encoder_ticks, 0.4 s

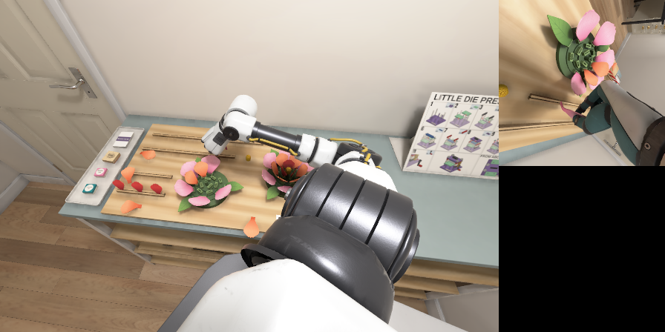R joints -6 54 115 57 -63 -92, 452 -413 131, 66 -36 -66, 2 88 -47, 0, tips 17 31 124, 18 45 124, 6 45 64, -10 43 56, -22 42 51. Torso joints 446. Base. Head -53 53. Camera 35 -65 691, 36 -48 -80, -80 -60 0
1982,2666,3356,2700,1330,1000,0,17,31,124,18,45,124,6,45,64,-10,43,56,-22,42,51,446,0,0,2048,1444,2647

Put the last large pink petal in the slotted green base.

2032,2632,3350,2670,1146,1303,0,18,37,123,19,39,121,6,45,64,-10,43,56,-22,42,51,446,0,0,2048,1444,2647
